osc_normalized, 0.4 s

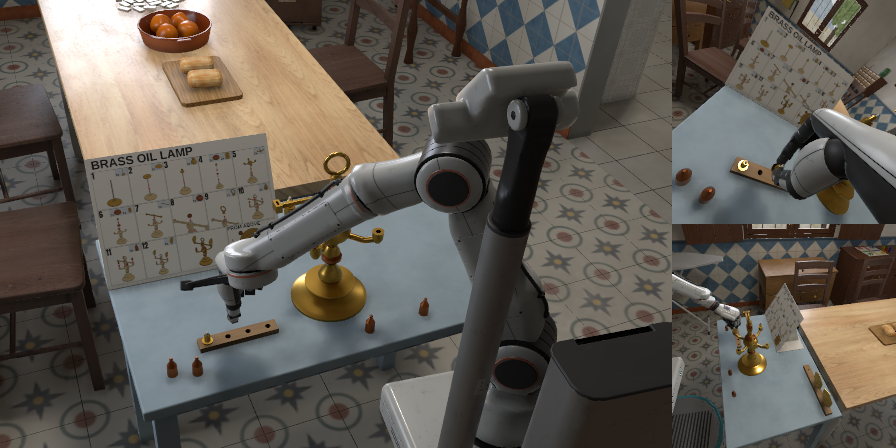R 453 420 852, 5 0 -100, 100 -6 5, 0, tips 21 51 176, 23 79 178, 9 62 94, -13 57 84, -30 58 75. Camera -686 578 1975, 75 -24 -62, -27 -96 5

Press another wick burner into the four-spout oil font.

[-0.162, -0.287, 0.464, -0.007, -0.006, -0.342, 1.00, 0.000, 0.000, 0.000, 0.000, 0.000, 0.000, 0.001, 0.007, -0.025, -0.006, 0.012, -0.019, -0.003, 0.006, -0.016]
